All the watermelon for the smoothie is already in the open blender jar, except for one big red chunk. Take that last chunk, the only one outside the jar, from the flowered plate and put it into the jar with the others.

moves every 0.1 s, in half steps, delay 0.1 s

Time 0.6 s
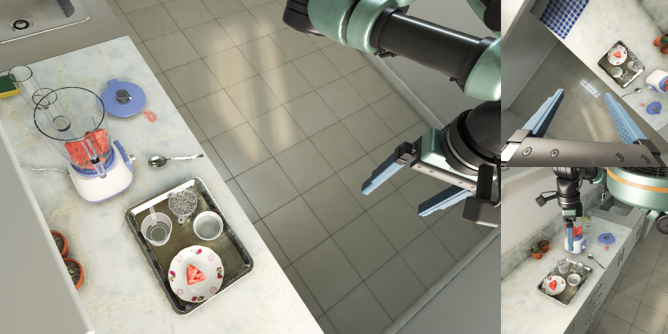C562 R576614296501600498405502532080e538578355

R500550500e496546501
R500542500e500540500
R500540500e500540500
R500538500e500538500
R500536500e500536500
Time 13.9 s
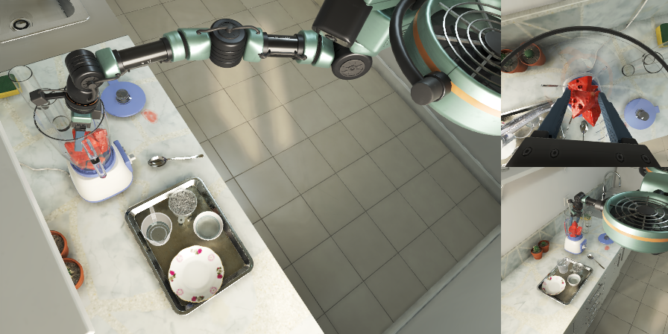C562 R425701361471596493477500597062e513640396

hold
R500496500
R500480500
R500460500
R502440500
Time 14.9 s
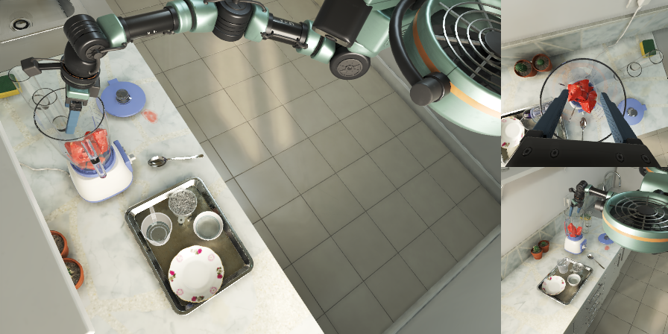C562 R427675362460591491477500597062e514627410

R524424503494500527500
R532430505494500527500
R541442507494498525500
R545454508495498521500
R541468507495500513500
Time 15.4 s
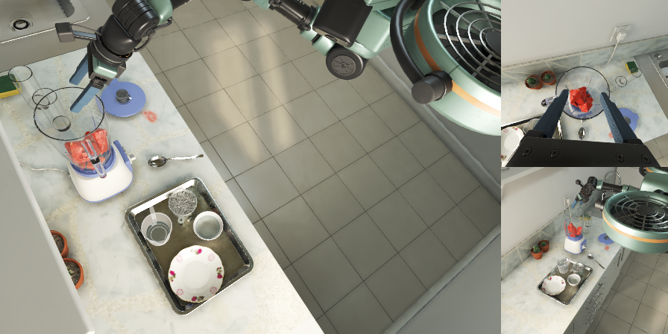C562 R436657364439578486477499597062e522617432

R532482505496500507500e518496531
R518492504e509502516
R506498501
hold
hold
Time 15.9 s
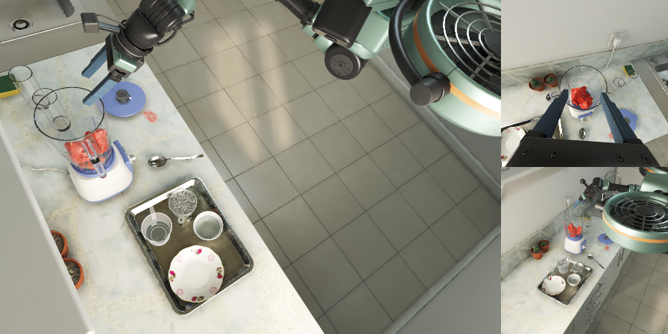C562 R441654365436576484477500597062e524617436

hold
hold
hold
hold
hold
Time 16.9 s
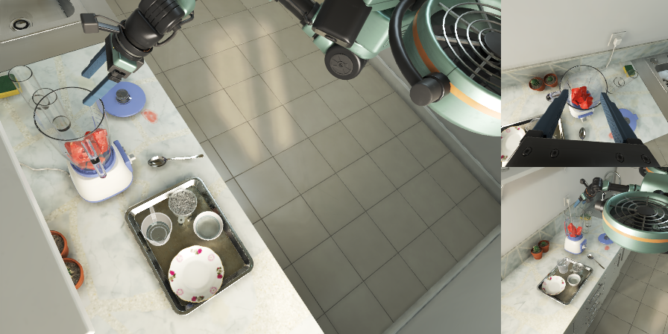C562 R441654365436576484477500597062e524617436

done
